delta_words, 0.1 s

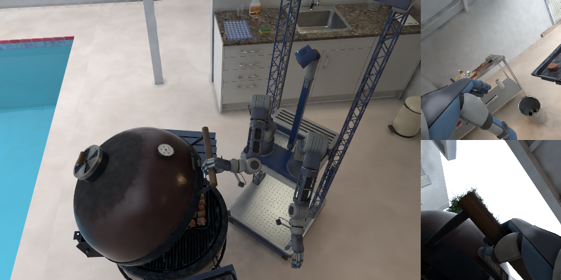R -19 1207 921, -88 45 -11, -45 -89 -4, 11, tips 13 26 105, 17 47 104, 3 52 105, -10 48 101. L 372 1510 656, -23 92 -32, -15 29 95, 81, tips 12 11 103, 18 -89 104, 4 -89 105, -11 -90 102. Camera 2016, 0 74 68, 100 0 0

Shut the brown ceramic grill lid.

R right 30 down 53 away 1 tipaway 1 tipright 4 close 5t500500500i500491498m500500500r500505501 L right 0t500500500i500500500m500500500r500500500
